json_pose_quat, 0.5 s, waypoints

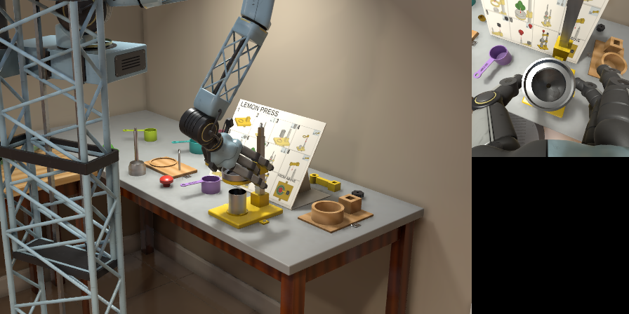R 325 -332 159, 73 -5 -68, -6 -100 1, 92, tips 0 -61 175, 30 95 176, 0 54 178, -30 95 176. Base. Camera -1373 -1223 851, 84 44 -32, 47 -88 1
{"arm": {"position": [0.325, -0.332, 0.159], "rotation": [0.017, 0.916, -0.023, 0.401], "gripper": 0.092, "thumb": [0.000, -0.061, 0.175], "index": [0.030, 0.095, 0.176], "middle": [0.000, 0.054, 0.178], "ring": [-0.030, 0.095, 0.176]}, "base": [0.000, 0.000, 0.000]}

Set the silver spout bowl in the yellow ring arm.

{"arm": {"position": [0.325, -0.332, 0.157], "rotation": [0.017, 0.916, -0.024, 0.401], "gripper": 0.077, "thumb": [0.000, -0.043, 0.175], "middle": [0.000, 0.029, 0.175]}}
